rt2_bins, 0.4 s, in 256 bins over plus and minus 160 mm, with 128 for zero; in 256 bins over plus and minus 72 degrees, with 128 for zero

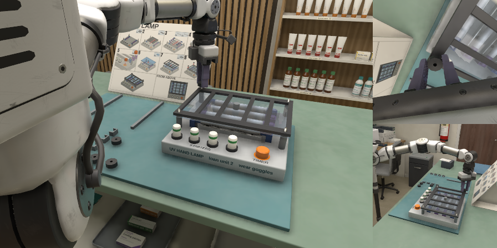R 897 51 121, 0 0 -100, -75 -66 0, 27. Base. Camera 145 -184 394, 82 32 -48, 36 -93 1

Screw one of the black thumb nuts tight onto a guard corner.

0 127 128 126 128 128 66 206 128 128 128
